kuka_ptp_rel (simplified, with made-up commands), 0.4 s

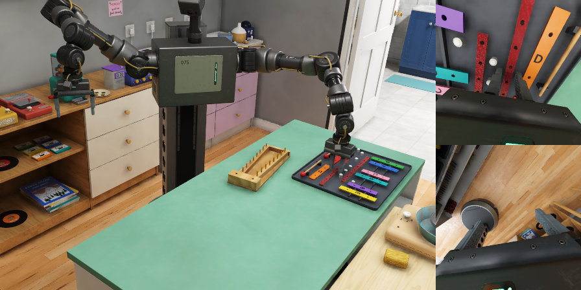R joints -1 128 1 117 -70 33 124, 350 -528 1027, 0 0 -100, 0 -100 0, 110. L joints 102 42 -127 70 -66 18 -114, 592 463 799, 0 0 -100, -80 -60 0, 28. Torso joints 631. Base. Camera 1994 -528 1688, -85 29 -44, 30 95 5

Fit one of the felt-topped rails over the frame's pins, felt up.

L: PTP_REL {A1 -0.07, A2 -0.05, A3 -0.02, A4 -0.10, A5 0.02, A6 0.04, A7 -0.04}
L: GRIP(0.0)
